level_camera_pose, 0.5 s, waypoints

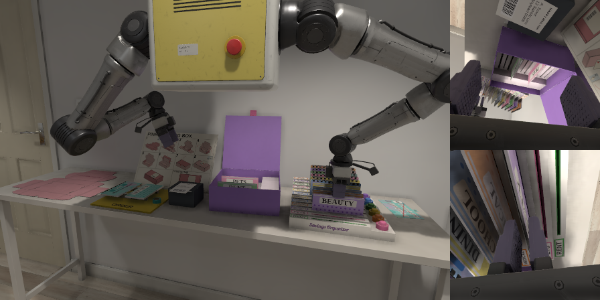R 398 329 871, 0 100 0, -29 0 -96, 12. L -222 180 1065, 39 92 -1, 3 0 100, 94. Base. Camera 1253, 0 20 98, 100 0 0
R600582468500600500471500404012 L444545516539592499503500600094 B500500500

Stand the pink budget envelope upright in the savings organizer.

R584574480499600500471500404012 L445545516
